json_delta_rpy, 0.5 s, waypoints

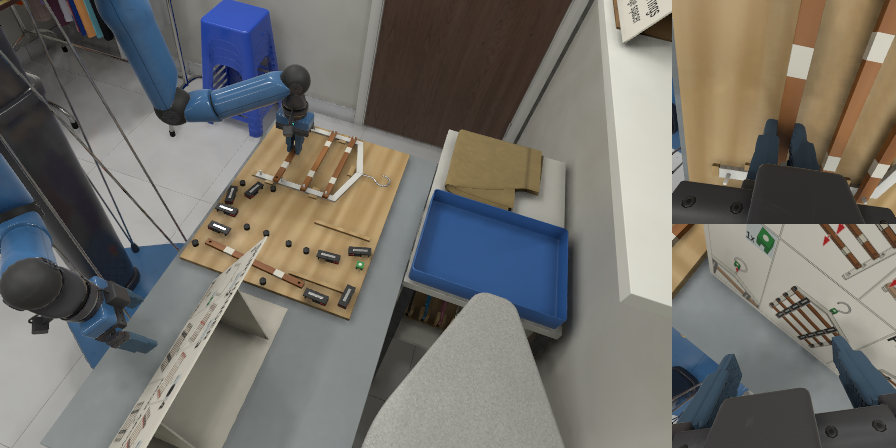R 365 -276 136, 33 29 -90, 75 -66 6, 94. L 409 369 61, 0 0 -100, 100 0 0, 15. Base. Camera 770 -510 920, -14 60 -78, 94 33 8

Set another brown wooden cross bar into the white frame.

{"right": {"position": {"x": 0.1, "y": 0.1, "z": 0.0}}, "left": {"position": {"x": 5.9, "y": 22.3, "z": -10.0}, "rotation": {"roll": 0.0, "pitch": -0.1, "yaw": 0.0}, "grip": 0.00}}
